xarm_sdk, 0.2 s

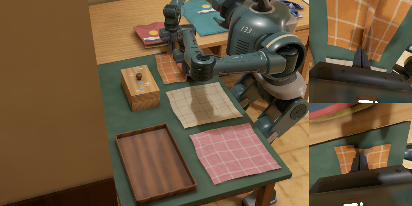R 308 -302 37, -1 0 -100, -100 0 1, 2. L 309 -99 39, 1 0 -100, -100 0 -1, 2. Base. Camera 834 1271 1062, -20 -75 -63, -96 29 -3
right.set_servo_cartesian([307.7, -302.4, 37.4, 179.5, -0.1, -89.9])
right.set_gripper_position(15)
left.set_servo_cartesian([309.0, -98.9, 38.5, -179.3, 0.0, -90.1])
left.set_gripper_position(13)
base.move(0.0, 0.0, 0.0)

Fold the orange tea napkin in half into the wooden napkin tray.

right.set_servo_cartesian([307.7, -302.6, 27.4, 179.9, 0.6, -89.9])
right.set_gripper_position(0)
left.set_servo_cartesian([308.1, -99.2, 27.5, -179.3, 0.0, -90.1])
left.set_gripper_position(0)
base.move(-0.2, 0.1, 0.0)
